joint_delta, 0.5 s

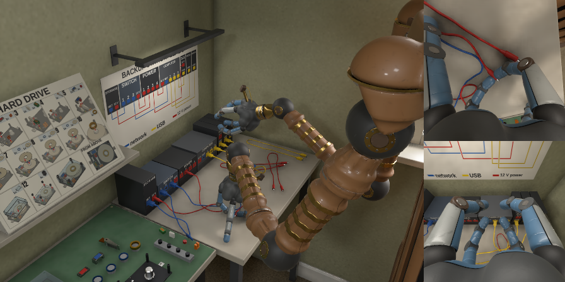R joints 87 -1 -77 121 9 -55 125, 753 -307 249, 92 -1 -40, -29 -70 -65, 43, tips 0 -31 179, 31 0 179, 0 32 179, -31 0 179. L joints 13 20 -57 94 18 -102 63, 550 -60 -2, 1 -4 -100, -97 -26 0, 4, tips 0 12 161, 135 0 166, 0 -12 160, -147 0 157. Torso joints 457. Base. Camera -13 1035 1011, 45 -74 -49, -85 -52 0

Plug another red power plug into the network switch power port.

R500502499500499500503500t500501500i500500500m500500500r500500500 L509491502507501510492496t500493496i490500506m500510494r507500506 B500500500
